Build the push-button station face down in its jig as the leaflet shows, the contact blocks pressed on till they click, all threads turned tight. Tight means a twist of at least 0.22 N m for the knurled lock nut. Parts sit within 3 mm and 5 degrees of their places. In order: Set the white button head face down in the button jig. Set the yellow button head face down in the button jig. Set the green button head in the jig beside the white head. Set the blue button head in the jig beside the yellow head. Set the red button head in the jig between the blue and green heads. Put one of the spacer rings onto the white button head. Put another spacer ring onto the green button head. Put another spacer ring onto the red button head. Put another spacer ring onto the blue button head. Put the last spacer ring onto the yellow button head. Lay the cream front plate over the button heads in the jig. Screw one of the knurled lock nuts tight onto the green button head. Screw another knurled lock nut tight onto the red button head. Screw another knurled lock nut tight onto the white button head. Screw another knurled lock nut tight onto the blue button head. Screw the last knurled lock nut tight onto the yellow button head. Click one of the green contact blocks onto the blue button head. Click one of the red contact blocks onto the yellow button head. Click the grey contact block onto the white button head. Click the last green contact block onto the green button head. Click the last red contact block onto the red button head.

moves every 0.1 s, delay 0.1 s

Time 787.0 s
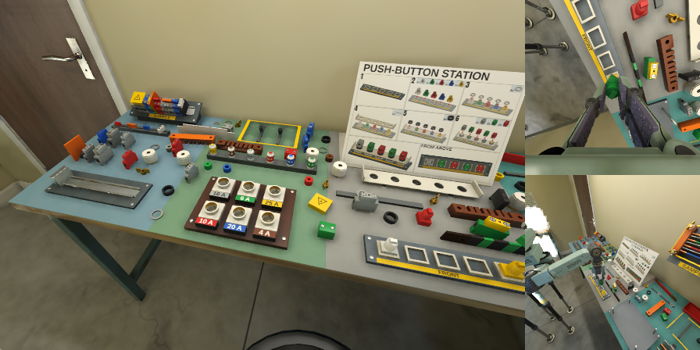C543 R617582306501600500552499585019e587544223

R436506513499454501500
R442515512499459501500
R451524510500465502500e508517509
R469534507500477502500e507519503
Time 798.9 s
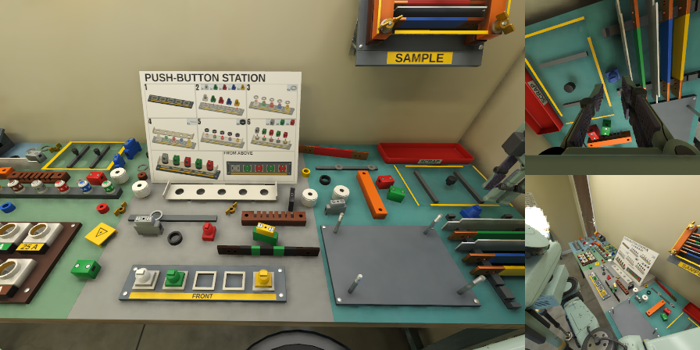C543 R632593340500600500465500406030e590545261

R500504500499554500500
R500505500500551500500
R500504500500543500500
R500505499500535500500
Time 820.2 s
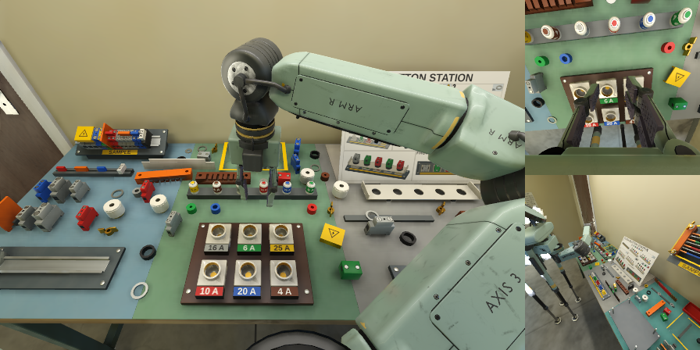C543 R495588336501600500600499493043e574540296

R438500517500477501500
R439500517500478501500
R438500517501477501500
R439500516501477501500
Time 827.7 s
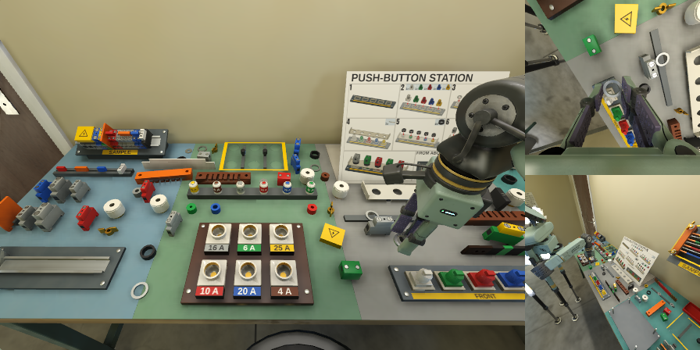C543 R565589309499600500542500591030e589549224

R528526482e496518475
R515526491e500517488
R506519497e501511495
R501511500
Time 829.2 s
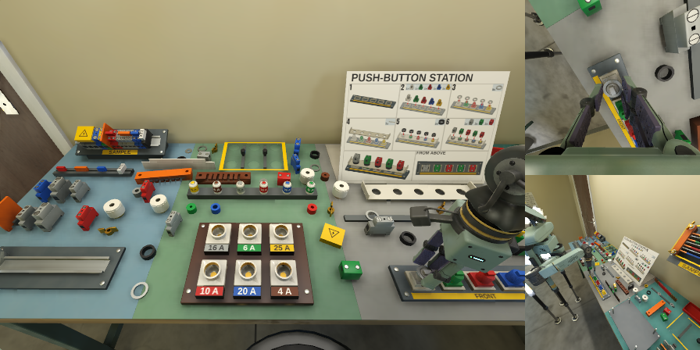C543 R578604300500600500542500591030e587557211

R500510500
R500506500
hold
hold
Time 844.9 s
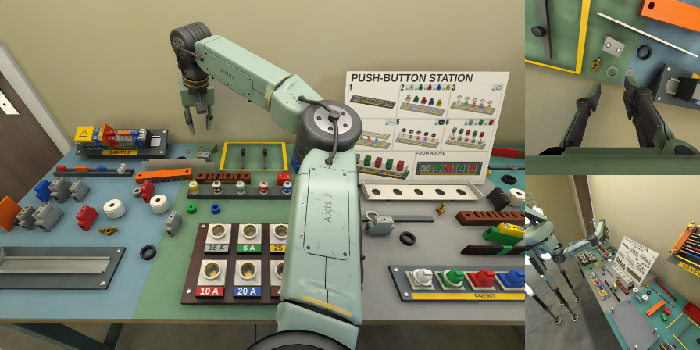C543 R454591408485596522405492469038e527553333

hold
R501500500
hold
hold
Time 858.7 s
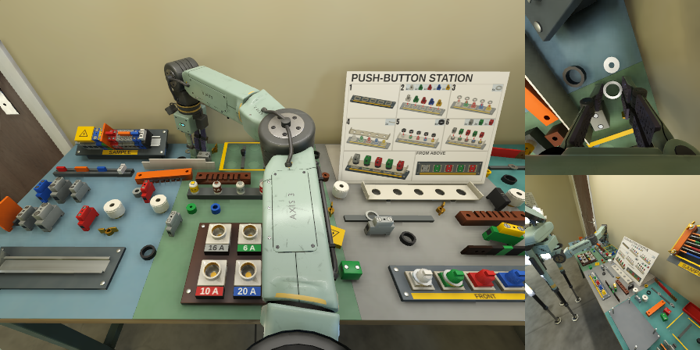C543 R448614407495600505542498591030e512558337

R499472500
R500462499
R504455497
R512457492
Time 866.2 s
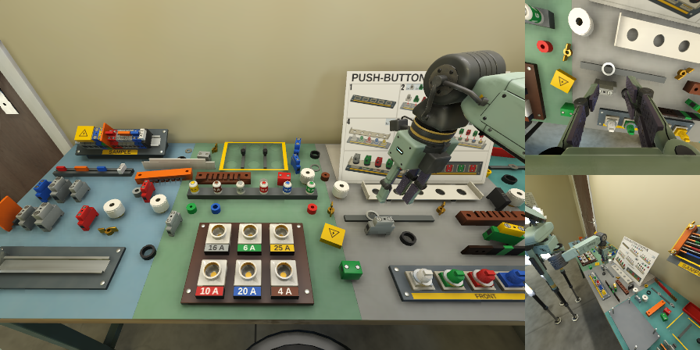C543 R571592338500600500599500514043e590541249

R496514505500504500500e503508505
R499508501
R500503500501500500500
hold
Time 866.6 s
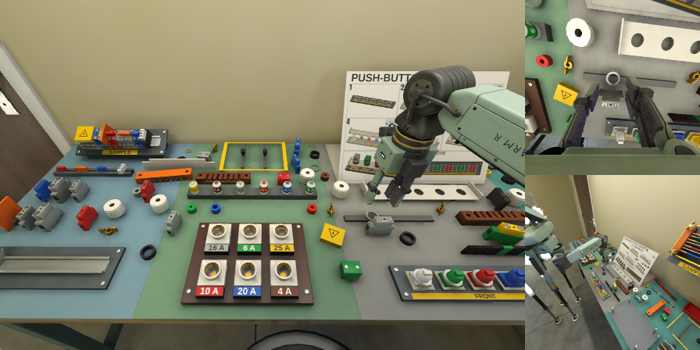C543 R569598340500600500600500509043e591545253

hold
hold
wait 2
R501503500500496500497
R501507499500493500500
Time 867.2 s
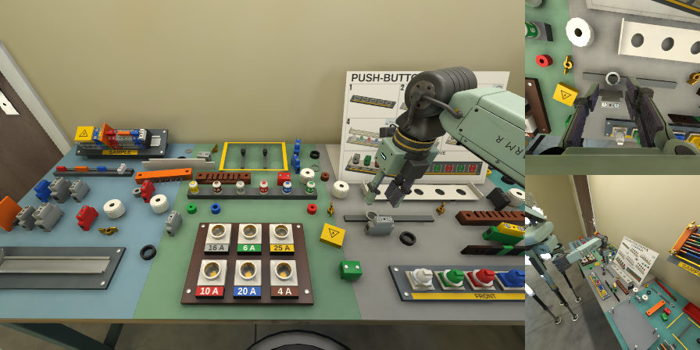C543 R569598340500600500600500510043e592546253

R501516499500492500500
R500524499500494500500
R500526500
R500522500
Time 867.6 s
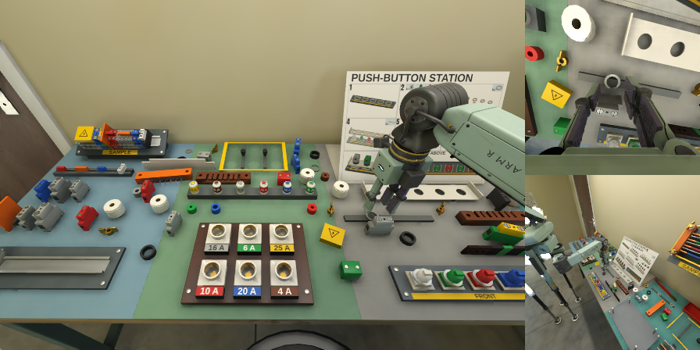C543 R570605340500600500598500519040e593549253

R500517500
R500512500
R500506500
R500503500500500500486
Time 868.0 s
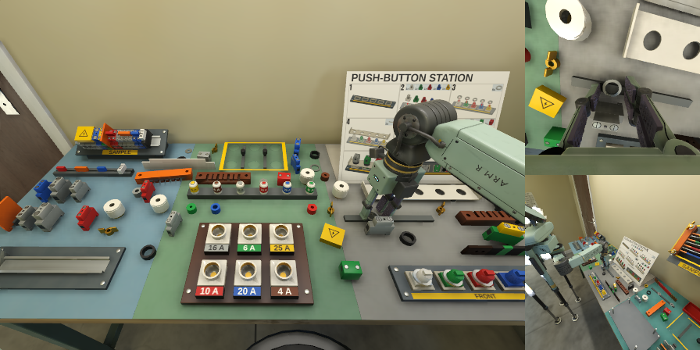C543 R570611340500600500598500520040e594553253

hold
R500501500
hold
hold
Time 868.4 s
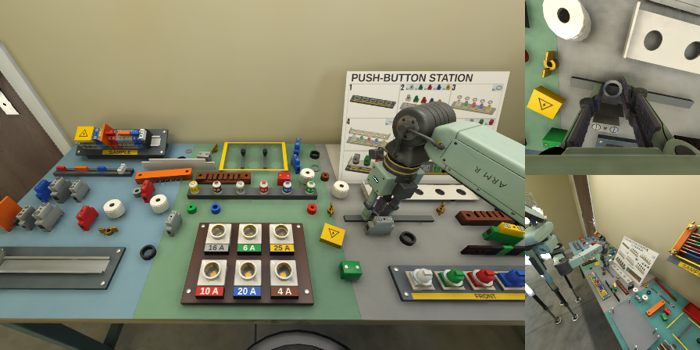C543 R570612340500600500598500520031e594553253

hold
R500501500500500500494
hold
hold
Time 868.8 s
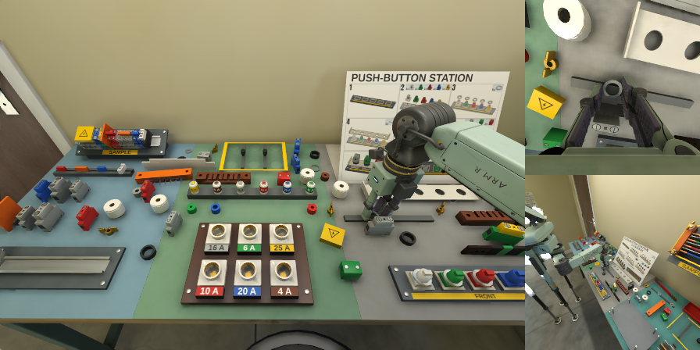C543 R570612340500600500598500520030e594553253

R500494500500500500490
R500486500
R500471500
R502460499
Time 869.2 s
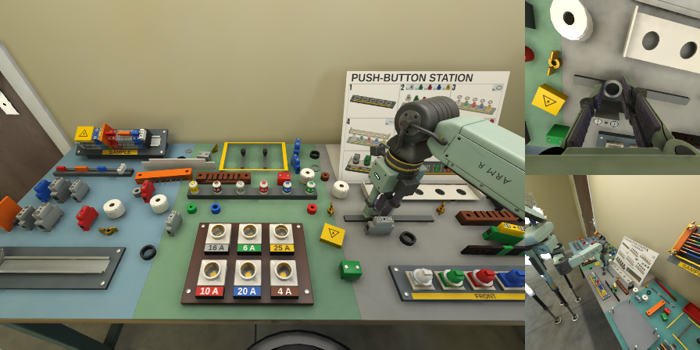C543 R570608340500600500598500520030e594552253

R508455494
R518458486
R533469475
R545481466
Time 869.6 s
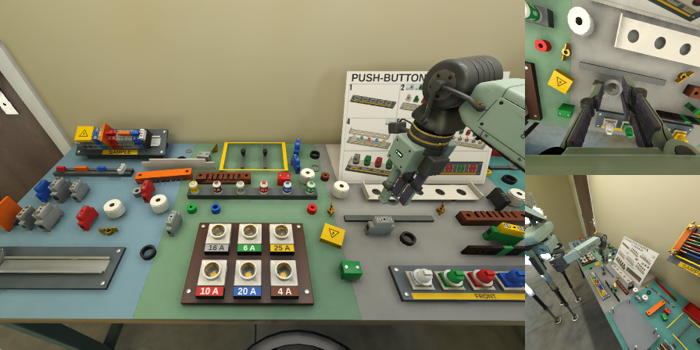C543 R575591336500600501598500520030e591545249

R551492461
R552498460
R552500461
R554502460
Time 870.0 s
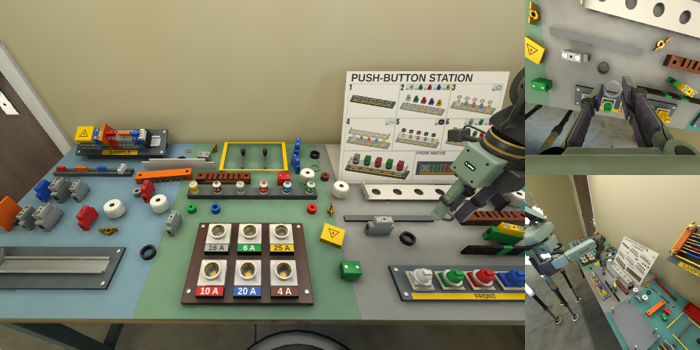C543 R595588320500600501598500520030e591547234

R552505461
R550510462e492499473
R542518468e492499476
R532525476e496506483
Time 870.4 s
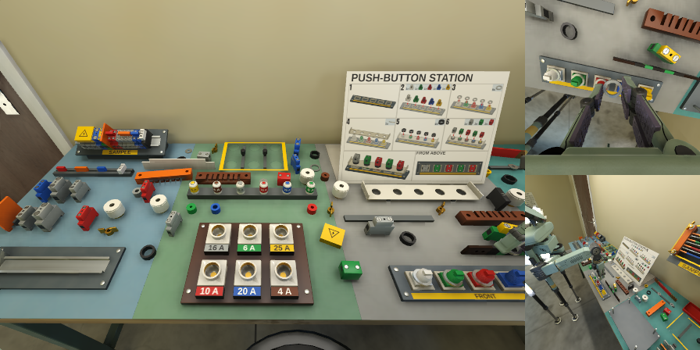C543 R616590304499600500598501520030e589550222

R518526487
R507521495
R500512500
R499507500
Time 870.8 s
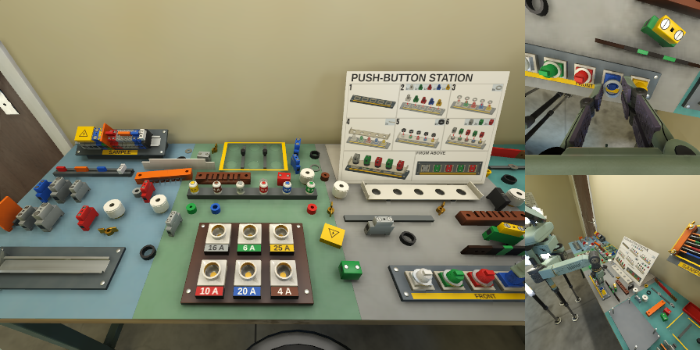C543 R622600299500600500598500520030e588553217

hold
hold
hold
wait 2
R500504500500500500505
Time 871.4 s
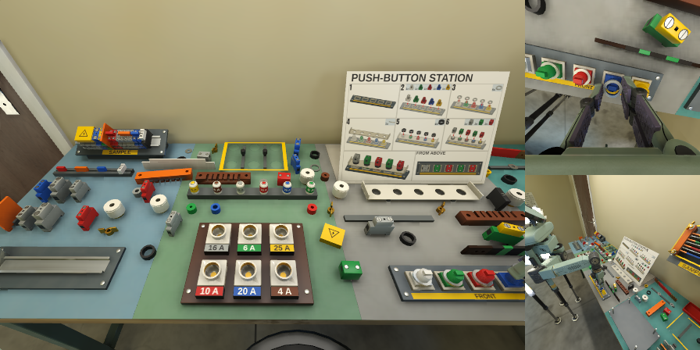C543 R622601299500600500598500520030e588554217

R500508500
R500511500
R500511500
R500512500
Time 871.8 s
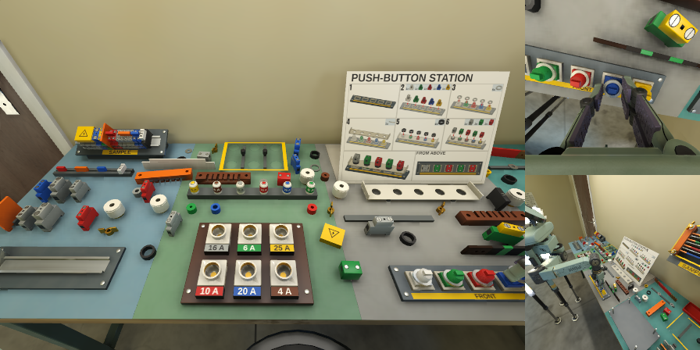C543 R622604299500600500598500520030e588555216

R500510500
R500506500
R500502500
hold
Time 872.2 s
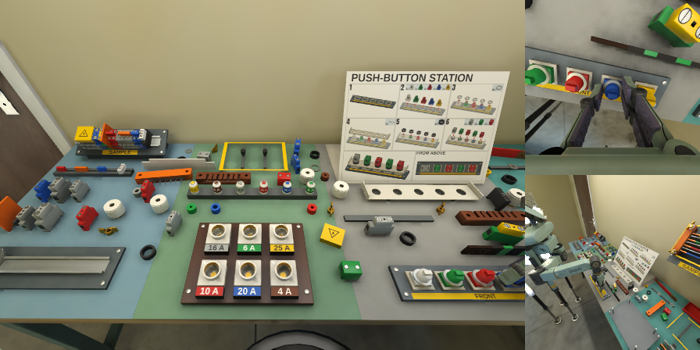C543 R622607299500600500598500520030e589557216

hold
R500500500500500500510
R500500500500500500508
hold
hold
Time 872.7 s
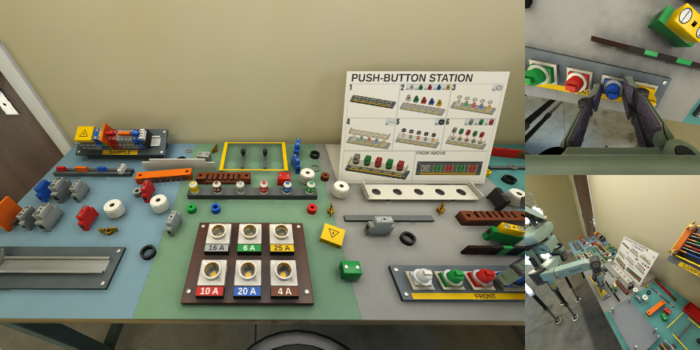C543 R622607299500600500598500520038e589557216

R500497500
R500491500
R500481500
R499469501500499500500
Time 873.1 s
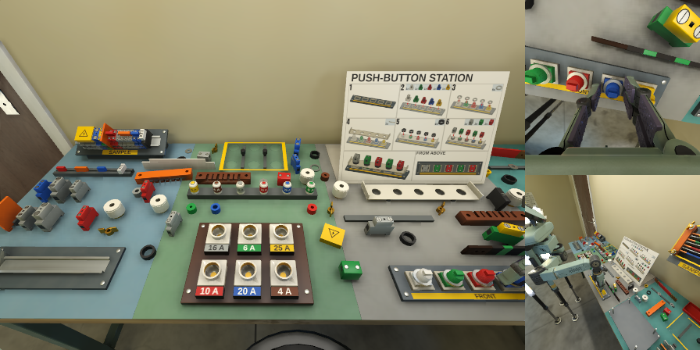C543 R622606299500600500598500520038e588556216

R493464506500493500505
R484465515500483500500
R472473526500471500500
R462483536500461500500
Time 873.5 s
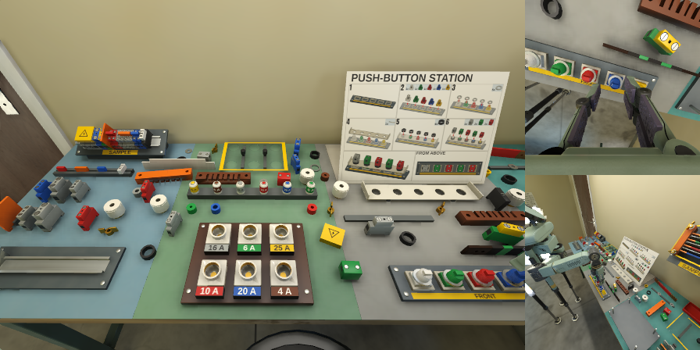C543 R620594301500600500597500526039e588550219

R456492541500455500500
R454497543500452500500
R454500543500451501500e507500538
R454500543500451501500e502490539
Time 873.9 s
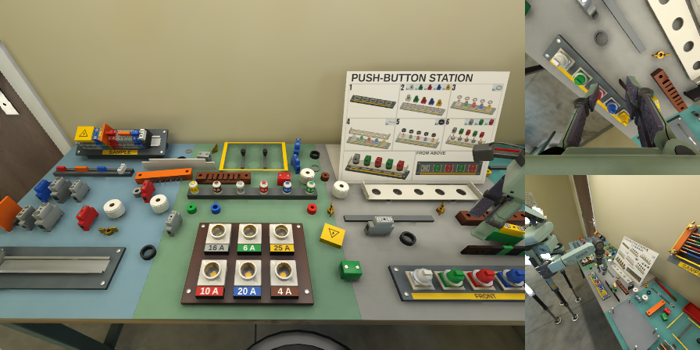C543 R602588318501600500561500579043e591550231

R453500544500451500500e501492543
R454500543501452500500e502502546
R454500544501451501500e501507550
R454500544501451501500
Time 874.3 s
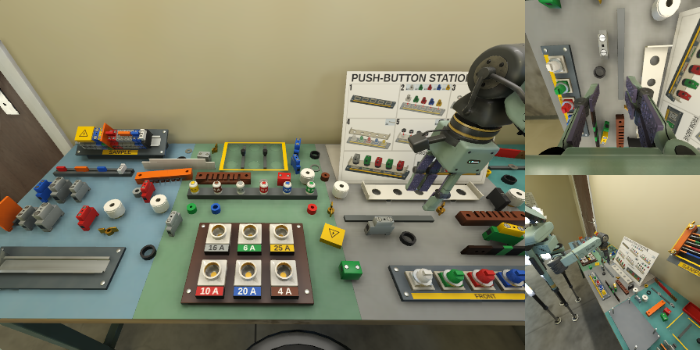C543 R584588336500600500497500600043e592548249

R454500543501452500500
R453500543501451500500
R453500544500451500500e483493551
R454500543500451500500e479490549
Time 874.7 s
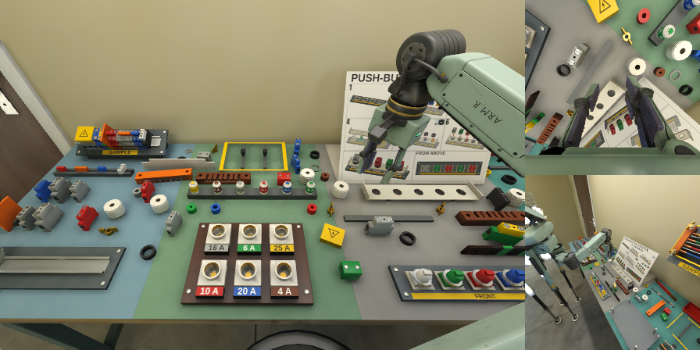C543 R565588354500600500433500574043e590551271

R456499544501454500500e477496549
R460500545501458500500
R470502546501468500500
R483503545501481500500
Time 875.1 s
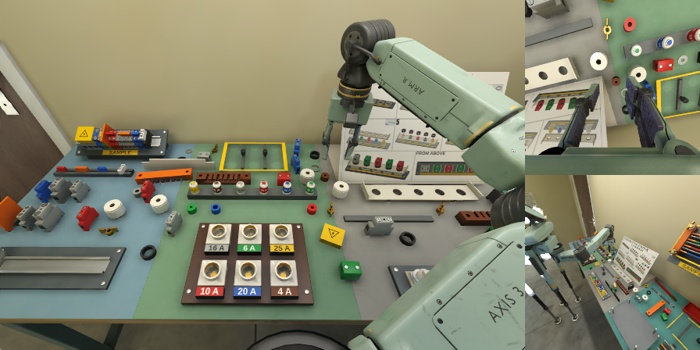C543 R547588372500600499402500518043e581549292

R495506536501493500500
R500510522
R502510511
R502507504
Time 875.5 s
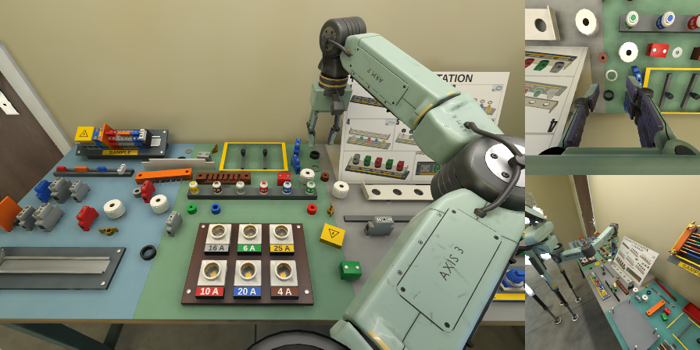C543 R542589386500600499400500500043e572551305

R501503501
hold
hold
hold
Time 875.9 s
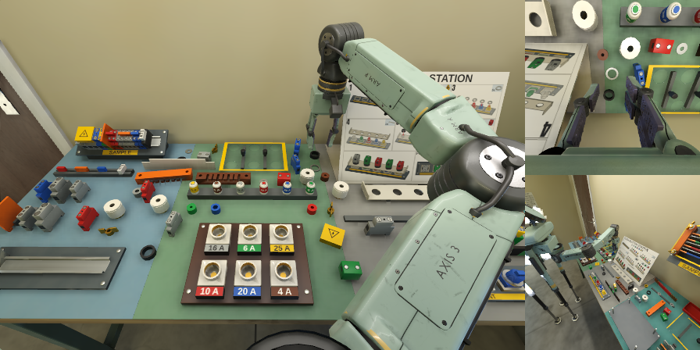C543 R542592388500600500400500501043e572552305

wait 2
R501506500500500500497
R501515499
R501529499
R500539500
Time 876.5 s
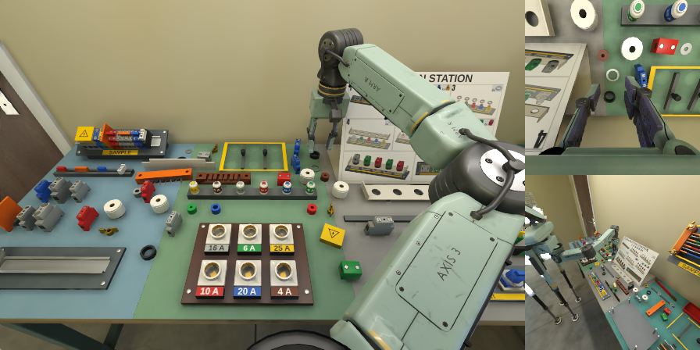C543 R543596388500600500400500501040e573553305

R500540500
R500534500
R501524500
R500516500
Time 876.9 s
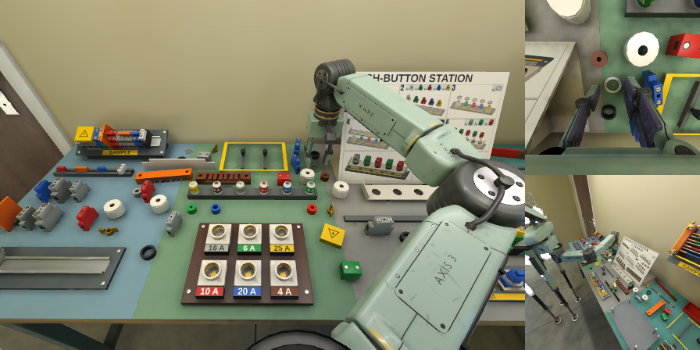C543 R543611388500600500400500501040e576560305

R500508500
R500503500500500500486
hold
R500501500
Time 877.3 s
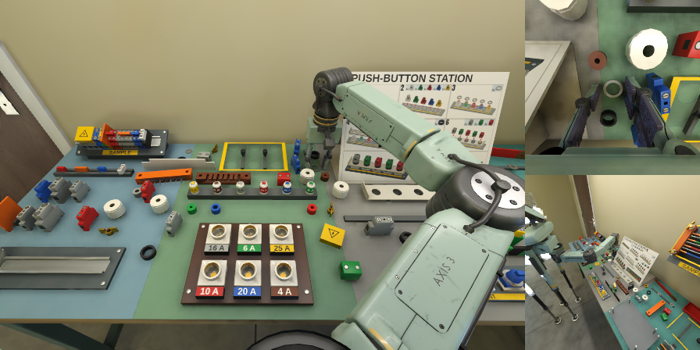C543 R543614388500600500400500501039e576563304

hold
hold
hold
R500501500500500500495
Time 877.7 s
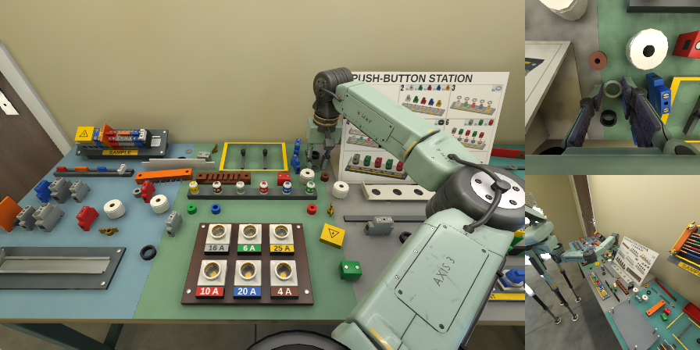C543 R543614388500600500400500501030e576563304

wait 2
R500495500500500500490
R500487500
R500472500
R500461499
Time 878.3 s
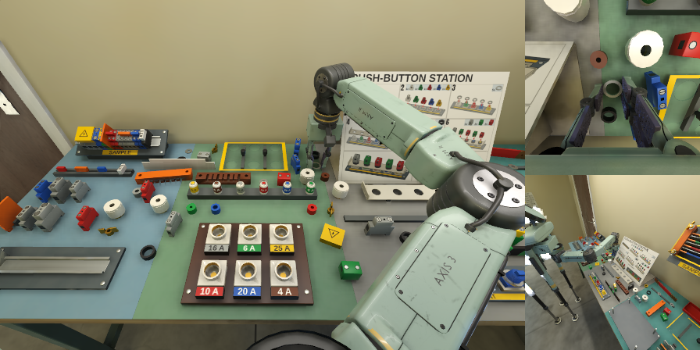C543 R543611388500600500400500501030e576561304

R500451497
R500449492
R500461481
R504479469500501500500
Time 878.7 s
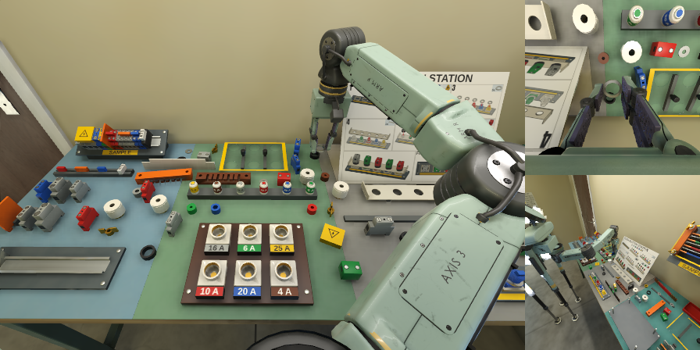C543 R543591386500600501400500501030e574553304

R517492459499505501500
R531498455499510501500
R542501456499514501500
R547502458499515500500
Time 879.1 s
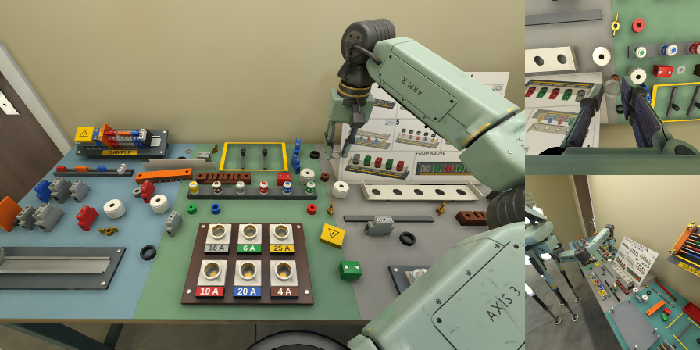C543 R551588369500600501401500510030e582550290

R551501459499516500500
R551500460499516500500
R550500460499516500500
R549501461500516500500e507493450
